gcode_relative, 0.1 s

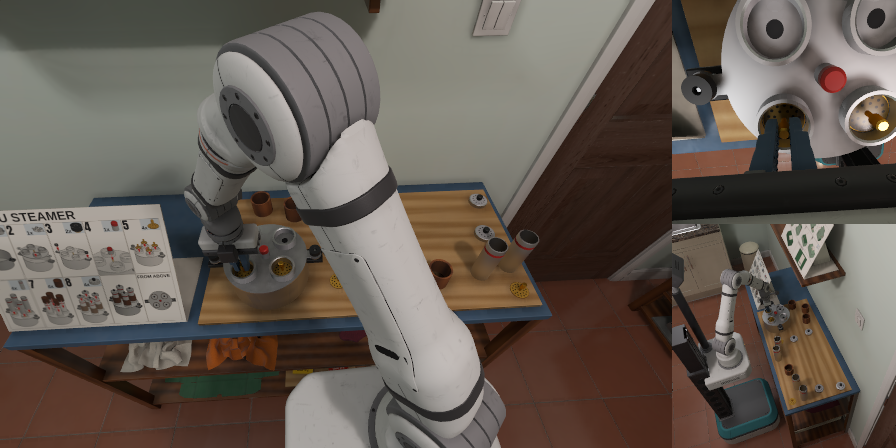R 414 319 138, 1 -1 -100, -5 -100 1, 10. Base. Camera 0 143 753, 64 -6 -77, -10 -100 0

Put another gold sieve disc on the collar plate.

G91 G1 X0.0 Y0.0 Z0.0 A0.0 B0.0 C0.0 S0.4
